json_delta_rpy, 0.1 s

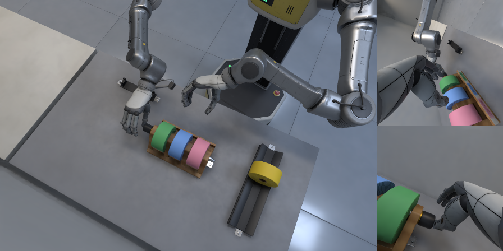R 817 -157 883, 50 24 -83, 85 5 53, 47, tips 13 19 134, 25 82 135, 6 83 135, -12 83 131. L 652 -5 985, 55 7 -83, -15 99 -2, 56, tips 13 -15 134, 25 -87 136, 6 -87 135, -12 -88 131. Base. Camera 985 187 1734, -31 -22 -92, -59 81 1

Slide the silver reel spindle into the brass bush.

{"right": {"position": {"x": 0.1, "y": -0.8, "z": -0.1}, "grip": 0.45, "thumb": {"thumb_x": 0.1, "thumb_y": 0.8, "thumb_z": -1.4}}}
